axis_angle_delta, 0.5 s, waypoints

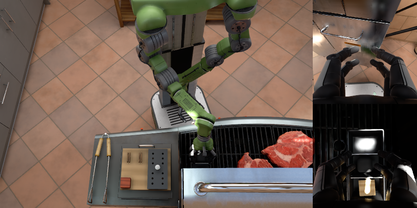R 581 -93 958, 43 -11 -90, -26 -97 0, 61, tips 19 -39 146, 18 39 147, -18 32 146, -18 -33 145. L 255 -43 669, 86 -5 -50, -6 -100 0, 28, tips 18 22 147, 18 -22 147, -18 -22 147, -18 22 147. Base. Camera 868 -337 2318, -42 7 -90, 25 97 -4

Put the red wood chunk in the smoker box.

right position: 0.0 -1.4 6.1; rotation: 0.43 0.66 0.61 0.4; gripper: 6.2; thumb: 0.0 0.0 0.0; index: 0.0 0.0 0.0; middle: 0.0 0.7 0.1; ring: 0.0 -0.6 0.2
left position: 0.0 -0.1 0.0; gripper: 2.8; thumb: 0.0 0.0 0.0; index: 0.0 0.0 0.0; middle: 0.0 0.0 0.0; ring: 0.0 0.0 0.0
base: 0.0 0.0 0.0
